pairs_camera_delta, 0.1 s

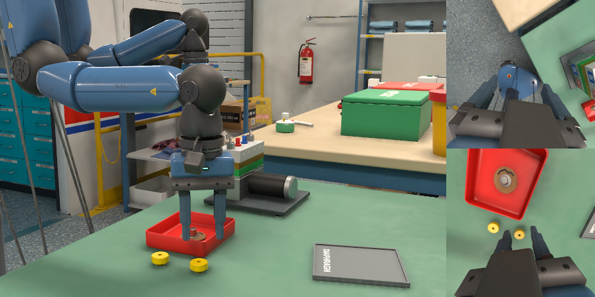R -32 129 802, 0 98 21, 99 -2 10, 42. L -70 -102 1341, 2 98 20, 38 18 -91, 94. Base. Camera 347, 0 -98 -20

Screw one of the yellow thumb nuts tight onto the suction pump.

R: position x=-3 y=+20 z=-19 rotation rx=-0.4 ry=-0.4 rz=+0.0 grip=+1 | L: position x=+0 y=+0 z=+0
